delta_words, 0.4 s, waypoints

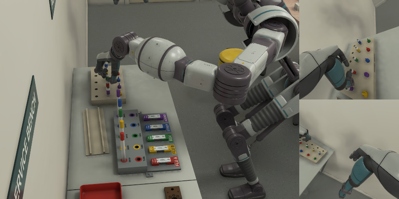R -81 731 1902, 0 100 0, -99 0 -11, 119, tips 21 -14 152, 30 130 154, 6 130 155. L -176 942 1515, -14 99 -7, 68 5 -73, 10, tips 24 -36 133, 26 -79 135, 9 -54 93. Camera 1014, 1 57 82, 100 -1 0

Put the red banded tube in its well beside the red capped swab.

R right 0t500500500 L down 27 close 7t500496500i501508500m500500499
